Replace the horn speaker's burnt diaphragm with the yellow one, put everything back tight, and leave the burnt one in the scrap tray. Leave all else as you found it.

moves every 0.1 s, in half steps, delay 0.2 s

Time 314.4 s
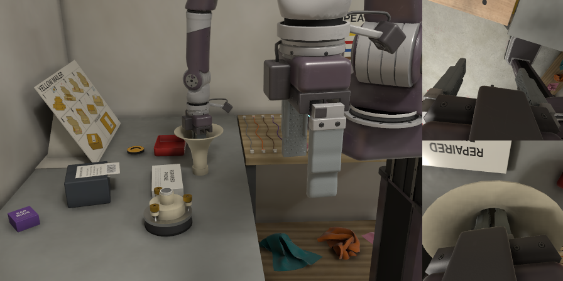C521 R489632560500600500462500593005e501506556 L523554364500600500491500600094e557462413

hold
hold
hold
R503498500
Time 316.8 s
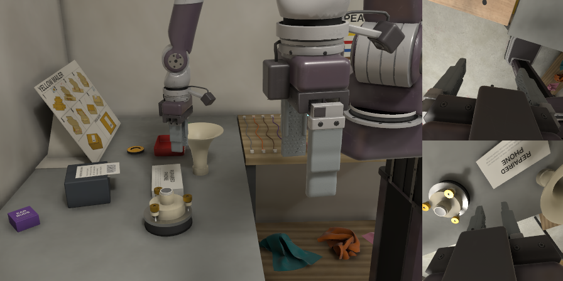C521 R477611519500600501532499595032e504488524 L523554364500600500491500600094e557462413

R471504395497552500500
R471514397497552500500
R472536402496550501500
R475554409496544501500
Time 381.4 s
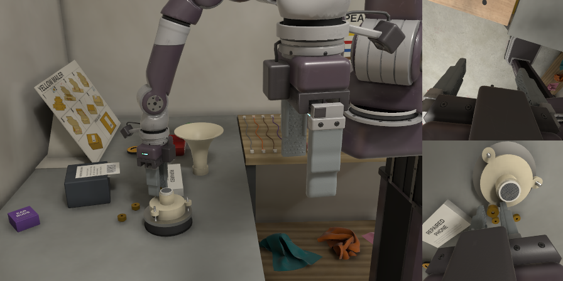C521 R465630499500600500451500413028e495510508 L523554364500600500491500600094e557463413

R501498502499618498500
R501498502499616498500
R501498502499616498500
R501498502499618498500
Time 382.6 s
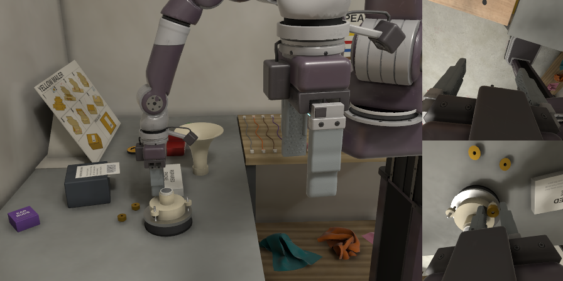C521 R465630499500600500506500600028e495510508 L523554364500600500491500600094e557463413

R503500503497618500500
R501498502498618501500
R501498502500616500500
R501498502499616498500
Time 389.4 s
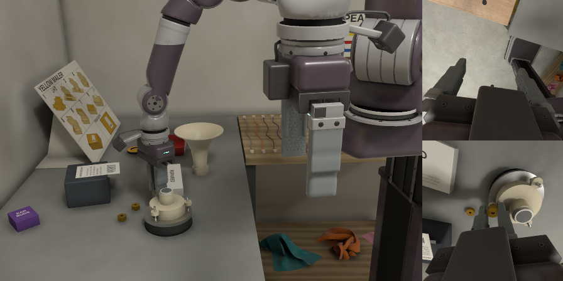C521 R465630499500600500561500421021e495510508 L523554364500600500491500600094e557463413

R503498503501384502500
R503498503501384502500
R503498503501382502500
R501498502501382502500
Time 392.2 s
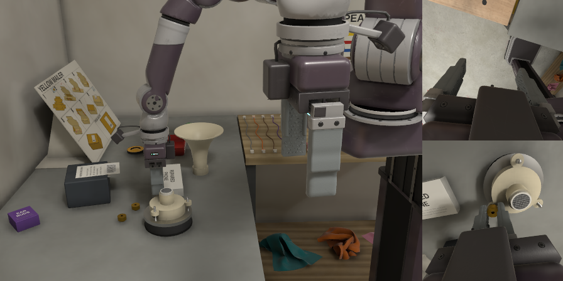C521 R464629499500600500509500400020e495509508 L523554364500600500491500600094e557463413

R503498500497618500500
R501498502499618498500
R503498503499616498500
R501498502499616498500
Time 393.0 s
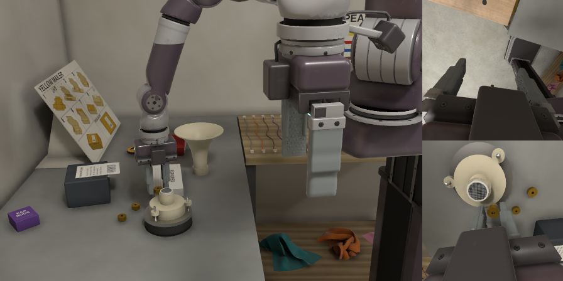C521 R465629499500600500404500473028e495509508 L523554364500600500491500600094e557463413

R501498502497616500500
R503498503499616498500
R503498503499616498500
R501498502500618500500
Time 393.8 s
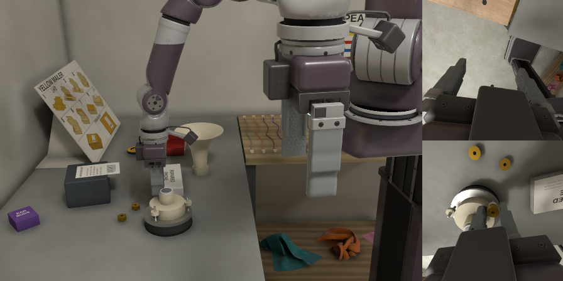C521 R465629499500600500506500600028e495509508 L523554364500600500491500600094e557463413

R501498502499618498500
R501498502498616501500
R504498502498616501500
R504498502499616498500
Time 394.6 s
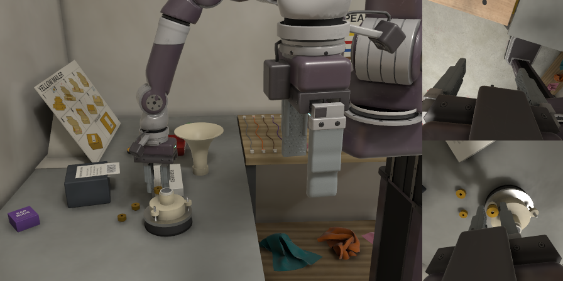C521 R465629499500600500596499472028e495509508 L523554364500600500491500600094e557463413

R501498502500516500500
R501498502500428500500
R501498502501390502500
R501498502501382502494
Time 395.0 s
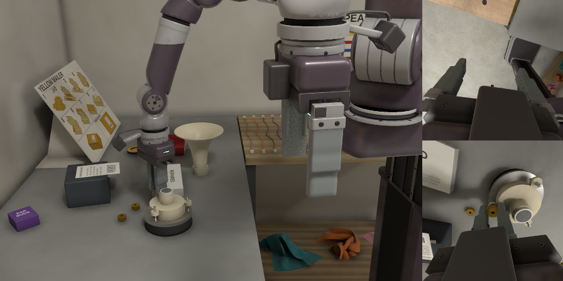C521 R465629499500600500566500425020e495509509 L523554364500600500491500600094e557463413

R501498502501382502500
R501498502501384502500
R501498502501384502500
R501498502501382502500
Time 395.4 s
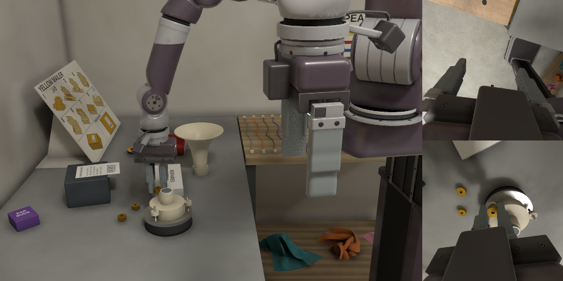C521 R465629499500600500600500490020e495509509 L523554364500600500491500600094e557463413

R501498502501384502500
R503498500501384502500
R503498500501382502500
R501498502501382502500
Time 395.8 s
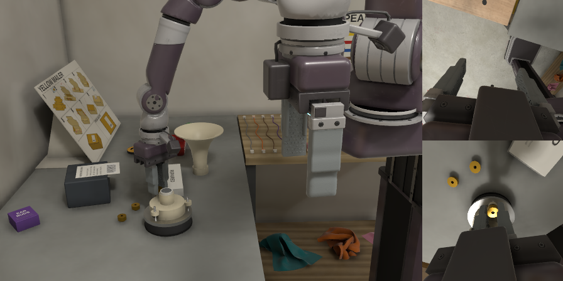C521 R465629499500600500562500579020e495509509 L523554364500600500491500600094e557463413

R501498502501384502500
R501498502501384502500
R501498502503384500500
R501498502503384500500
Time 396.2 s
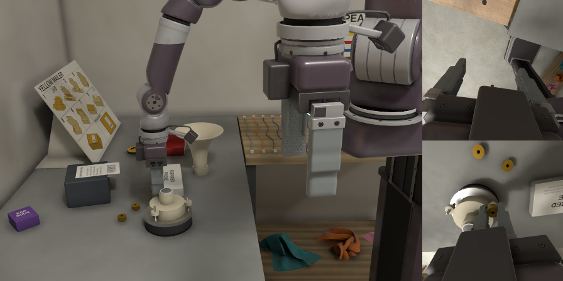C521 R465629499500600499477501597020e496509509 L523554364500600500491500600094e557463413

R501498502501382502500
R501498502501382502500
R501498502501384502500
R501498502500384503500
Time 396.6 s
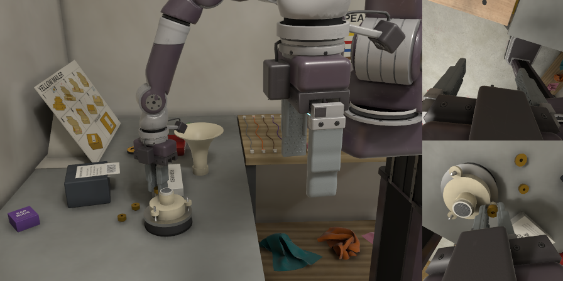C521 R465629499501600500415501552020e495509509 L523554364500600500491500600094e557463413

R501498502500384503500
R501498502500382503500
R501498502500382503500
R501498502501384504500
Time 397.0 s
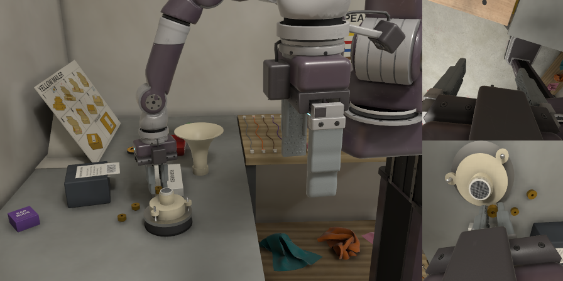C521 R465629499501600500410501456020e496509509 L523554364500600500491500600094e557463413

R501498502500384503500
R501498502501392502500
R501498502501432502500
hold
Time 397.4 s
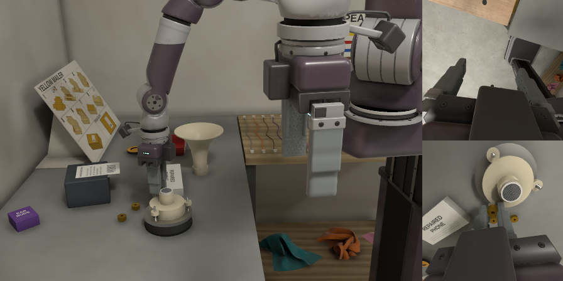C521 R465629499500600500479500402020e496509509 L523554364500600500491500600094e557463413

hold
R501498502500500500500
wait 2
R501498502500550500510
R501498502500600500508
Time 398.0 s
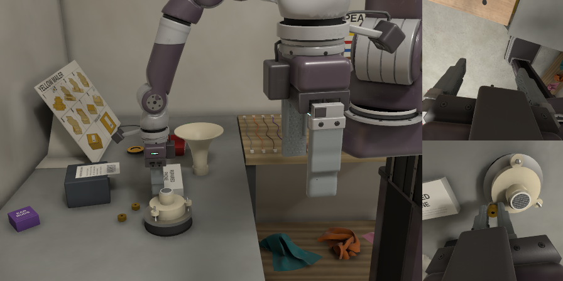C521 R465629499500600500509500400020e496509509 L523554364500600500491500600094e557463413

R501500502497616500500
R504500502497616500500
R503498503499616498500
R501498502500616500500
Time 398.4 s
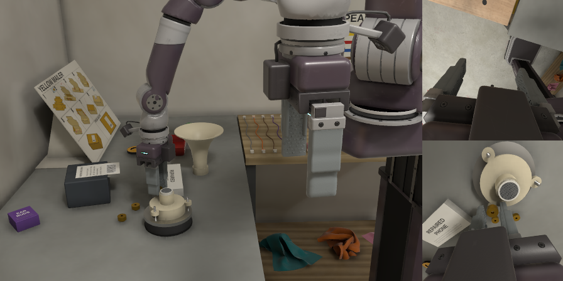C521 R464629499500600500451500413028e496509509 L523554364500600500491500600094e557463413

R501498502500618500500
R503498500499618498500
R501498502499616498500e493498498 Le500502500
R503500503499616498500
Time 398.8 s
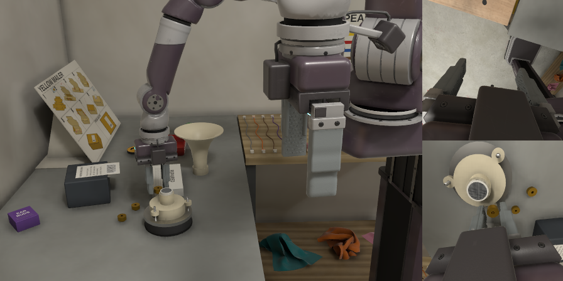C521 R465629499500600500401500484028e496509509 L523554364500600500491500600094e557463413

R503500503497618500500
R501498502498618501500
R501498502500616500500
R503498500499616498500
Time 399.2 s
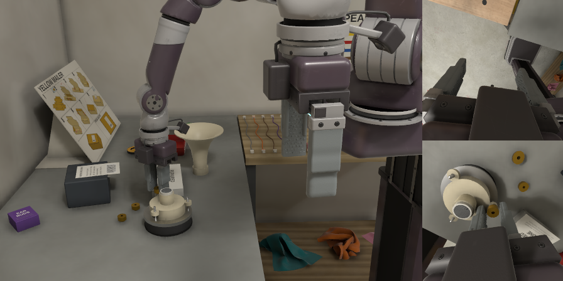C521 R465629499500600500426500567028e495509508 L523554364500600500491500600094e557463414

R501498502497616500500
R501498502497616500500
R503500503499618498500
R501500502499618498500
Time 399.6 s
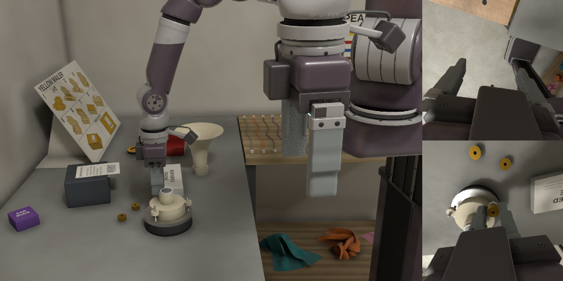C521 R465629499500600500495500600028e495509508 L523554364500600500491500600094e557463414

R501498502498616501500
R501498502498616501500
R501498502499616498500
R501498502499616498500
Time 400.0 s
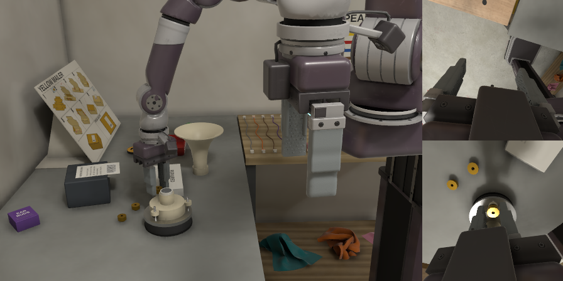C521 R465629499500600500575500566028e495509508 L523554364500600500491500600094e557463414

R503498503498616501500
R504498502498618501500
R501498502499618498500
R501498502499600498487
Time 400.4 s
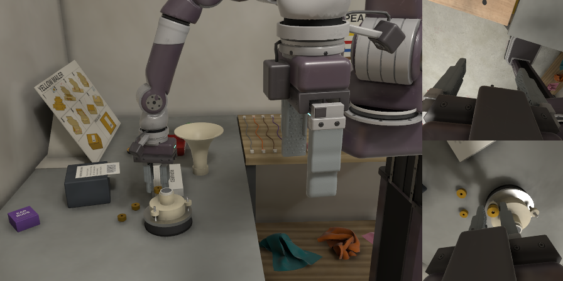C521 R465629499500600500596500473028e495509508 L523554364500600500491500600094e557463414

R501500502500516500500
R501500502501428502500
R501500502501390502500
R501498502501382502494
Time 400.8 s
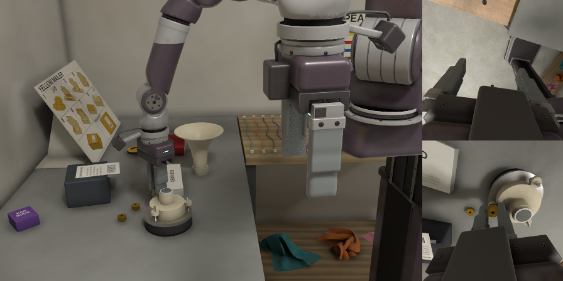C521 R465629499500600500566500425020e495509509 L523554364500600500491500600094e557463414

R501498502501382502500
R501500502501382502500
R501498502501382502500
R501498502501384502500
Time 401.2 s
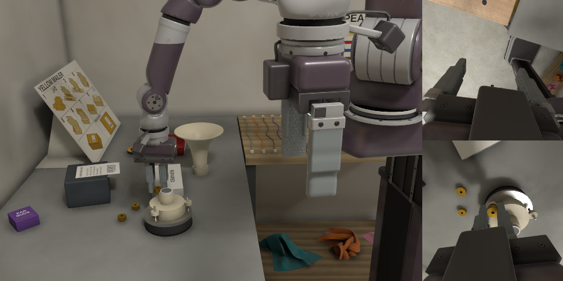C521 R465629499500600500600500501020e495509509 L523554364500600500491500600094e557463414

R501498502501384502500
R501500502501384502500
R501498502501382502500
R501498502501382502500
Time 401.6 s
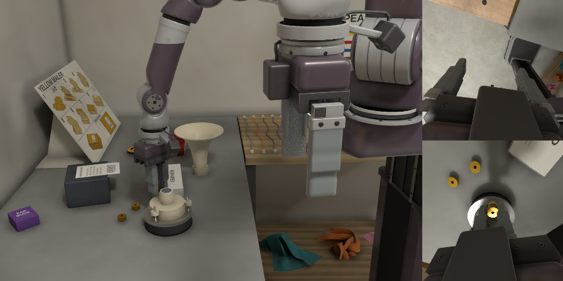C521 R465629499500600500562500579020e495509509 L523554364500600500491500600094e557463414

R501500502501384502500
R501500502501384502500
R501500502503382500500
R501500502503382500500
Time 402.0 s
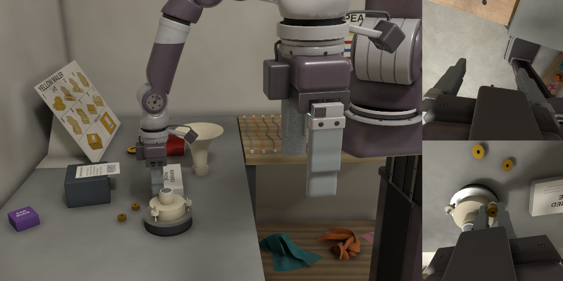C521 R465629499500600499477500597020e496509509 L523554364500600500491500600094e557463414

R501500502501382502500
R501498502501384502500
R501498502501384502500
R501496502501382502500
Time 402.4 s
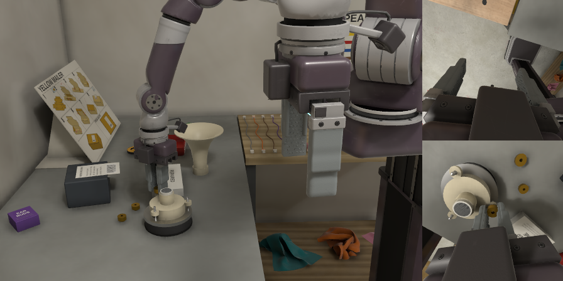C521 R465629499500600500409501542020e495509509 L523554364500600500491500600094e557463414

R501496502501382502500
R501494502500384503500
R503492500500384503500
R503494503501382502500
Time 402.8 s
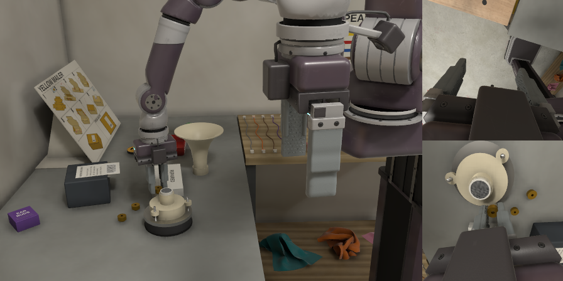C521 R465629499501600500410501455020e496509509 L523554364500600500491500600094e557463414

R503496503501382502500
R501496502501392502500
R501496502500434500500
R501498502500478500500
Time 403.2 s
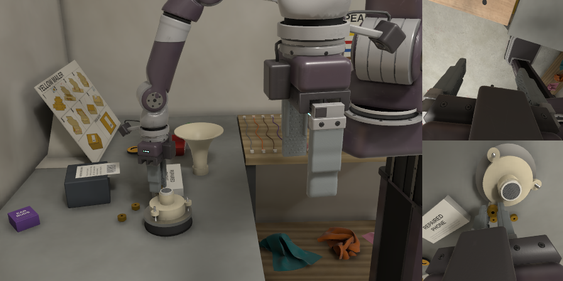C521 R465628499500600500479500402020e496508509 L523554364500600500491500600094e557463414

hold
hold
R503486500500506500500
R503476500500514500500
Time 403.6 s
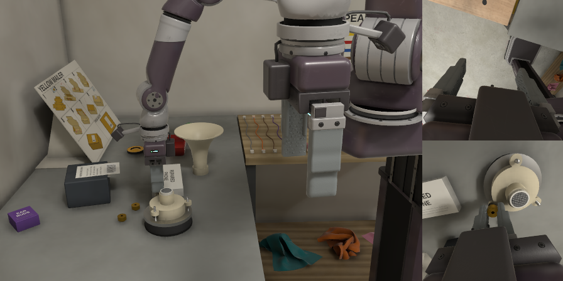C521 R465628499500600500509500400020e496508509 L523554364500600500491500600094e557463414

R502472499500526500500
R498472494499536498500
R489482473499542498500
R481494448500544500500
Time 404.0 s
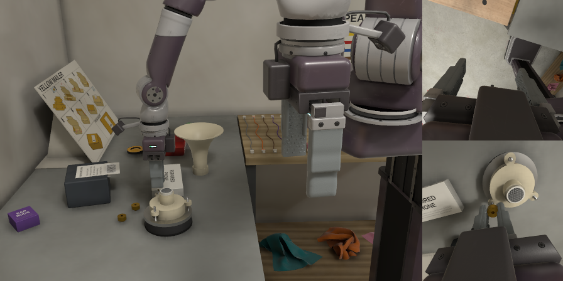C521 R465624498500600500497500400020e497505509 L523554364500600500491500600094e557463414

R471498423498544501500
R464504408498544501500
R463524407497544500500
R466546414497544500500
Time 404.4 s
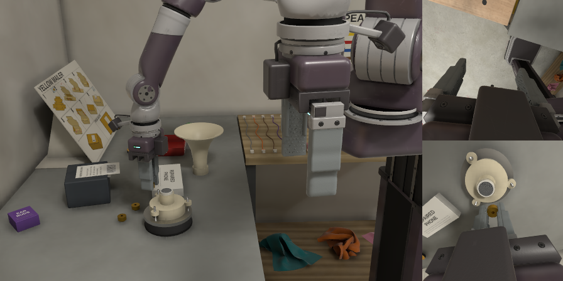C521 R461622490500600501469501405020e498507503 L523554364500600500491500600094e557463414

R475570438498542501500
R484584461497538503500
R493574482497528503500
R500554497497518503500
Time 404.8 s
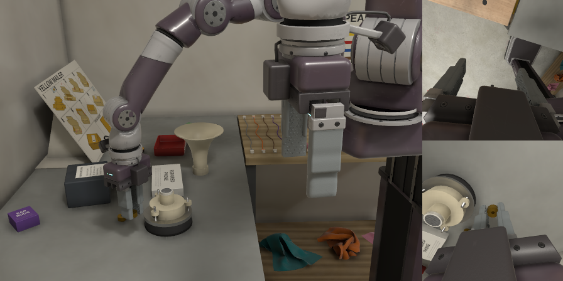C521 R453632469501600501436502423020e496525493 L523554364500600500491500600094e557463414

R503532503
R501514504
R500502503501500502500
hold
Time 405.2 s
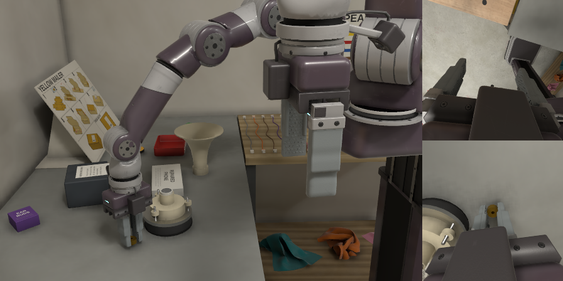C521 R452644467501600500425500433020e495538491 L523554364500600500491500600094e557463414

hold
R501498502500500500512
hold
hold
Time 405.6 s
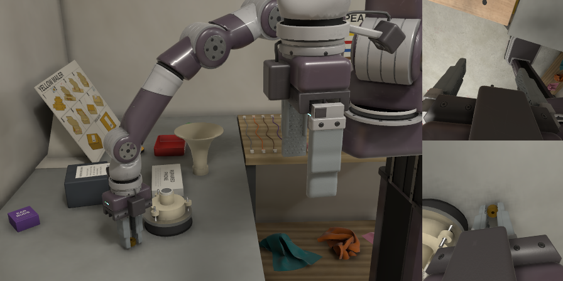C521 R452645467500600500425500434020e495538491 L523554364500600500491500600094e557463414

hold
R503496503
R503484503
R503466503
R504436505500504500500
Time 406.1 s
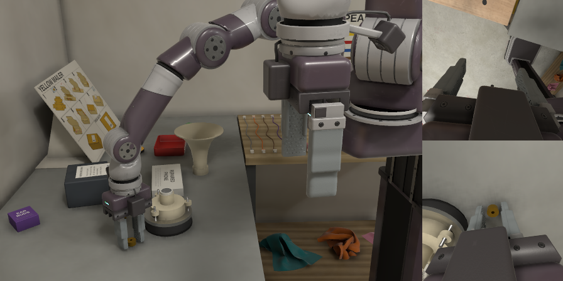C521 R452645467500600500425500434032e495538491 L523554364500600500491500600094e557463414

R509412508499510498500
R520408522499532498500
R534422539499560498514
R548450553500586497500
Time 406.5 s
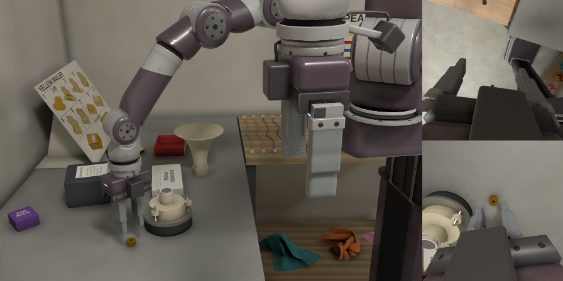C521 R452632467499600500423499436032e496525492 L523554364500600500491500600094e557463414

R557476564500602497500
R560492567500604497500
R555496561500598497500
R542498546500574497500e503474516 Le500502500
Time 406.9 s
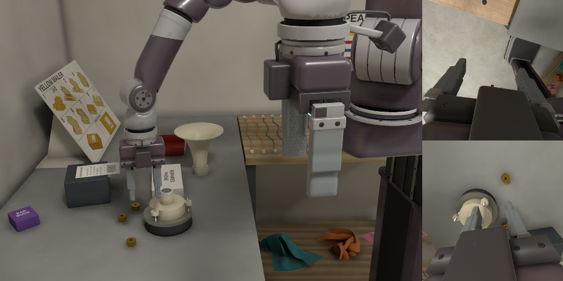C521 R462621478499600499400499491046e500507497 L523554364500600500491500600094e557463414

R528500531500546497500
R515500516502522499500
hold
hold
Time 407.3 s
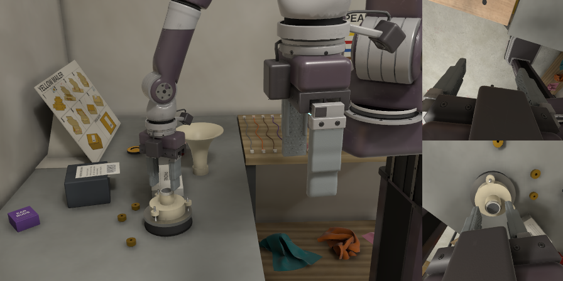C521 R470620487500600499410500543046e501501502 L523554364500600500491500600094e557464414

hold
R501502502500502500500
R500508503
R500518503
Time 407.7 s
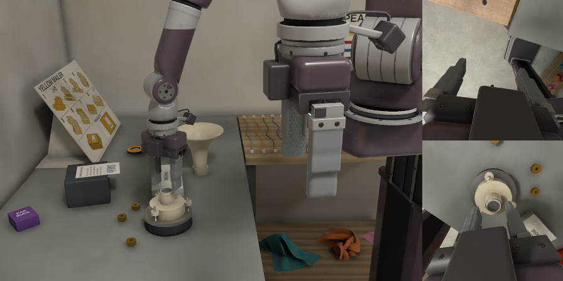C521 R471620488500600500412500548046e501501502 L523554364500600500491500600094e557464414

R500524503
R503530503
R501530502
R501524502
